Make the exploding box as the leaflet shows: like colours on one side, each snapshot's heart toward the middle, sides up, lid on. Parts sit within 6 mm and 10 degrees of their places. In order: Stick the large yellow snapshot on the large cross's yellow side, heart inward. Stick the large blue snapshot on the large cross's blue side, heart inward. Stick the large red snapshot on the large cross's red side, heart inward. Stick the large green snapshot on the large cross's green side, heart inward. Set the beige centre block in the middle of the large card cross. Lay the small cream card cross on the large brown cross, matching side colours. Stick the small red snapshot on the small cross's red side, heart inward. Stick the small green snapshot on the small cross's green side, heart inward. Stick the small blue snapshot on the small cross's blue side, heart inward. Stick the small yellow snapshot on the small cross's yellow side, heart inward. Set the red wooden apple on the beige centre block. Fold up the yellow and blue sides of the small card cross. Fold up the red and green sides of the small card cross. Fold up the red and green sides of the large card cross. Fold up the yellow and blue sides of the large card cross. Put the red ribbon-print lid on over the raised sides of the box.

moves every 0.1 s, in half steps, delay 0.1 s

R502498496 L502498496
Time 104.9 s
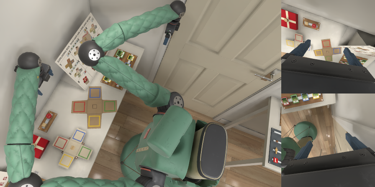C567 R572743448500600500529500596110e471694377 L406749362500600500529500596110e421712238

B499504498
R502496499 B498514492
B496527485
B494539478
R502492489 L500494490 B492548473
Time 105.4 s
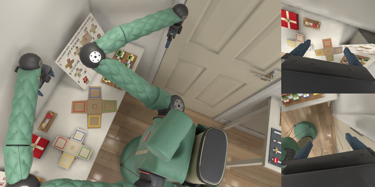C567 R576743441500600499533501595110e472694373 L407750360500600500532500595110e419712235

B491556469
B491561467
B491560467
B492556470
B492550473
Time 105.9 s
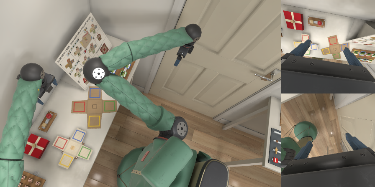C567 R590742405500600500544500590110e479694352 L412749347500600500544500590110e408712222

B494541477
B495529484
B497514493
hold
hold
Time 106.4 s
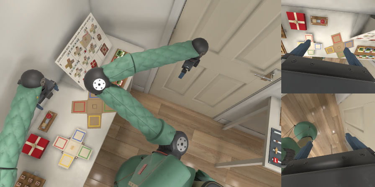C567 R594742391500600500549500587110e481694344 L413749341500600500549500587110e403712218

hold
hold
hold
hold
hold
